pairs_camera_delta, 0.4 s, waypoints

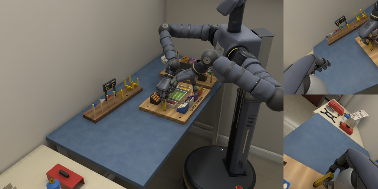R 138 34 1595, -2 89 45, -61 34 -72, 1, tips 16 35 124, 17 56 126, 6 45 63, -10 43 56, -22 42 51. L 203 -16 1256, 3 85 53, 89 21 -39, 96, tips 15 9 124, 21 -103 125, 4 -103 125, -12 -104 122, -27 -99 105. Base. Camera 976, -3 -85 -53

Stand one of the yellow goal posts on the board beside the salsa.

R: position x=+0 y=+3 z=+2 grip=-1 thumb thumb_x=+2 thumb_y=+13 thumb_z=-4 index index_x=+2 index_y=-15 index_z=-6 middle middle_x=+0 middle_y=-1 middle_z=+1 ring ring_x=+0 ring_y=+0 ring_z=+0 little little_x=+0 little_y=+0 little_z=+0 | L: position x=+0 y=-1 z=+1 thumb thumb_x=+0 thumb_y=+0 thumb_z=+0 index index_x=+0 index_y=+0 index_z=+0 middle middle_x=+0 middle_y=+0 middle_z=+0 ring ring_x=+0 ring_y=+0 ring_z=+0 little little_x=+0 little_y=-3 little_z=-2 | base forward=+0 left=+0 turn_left=+0.0
